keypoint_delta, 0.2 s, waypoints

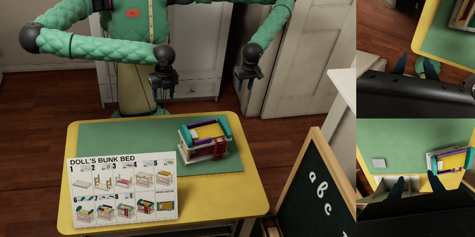R -21 1000 1111, 0 100 0, 95 0 33, 60. L 369 1129 1339, 0 100 0, -97 0 -26, 42. Base. Camera 1360, 3 71 70, 100 -4 0

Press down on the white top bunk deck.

done
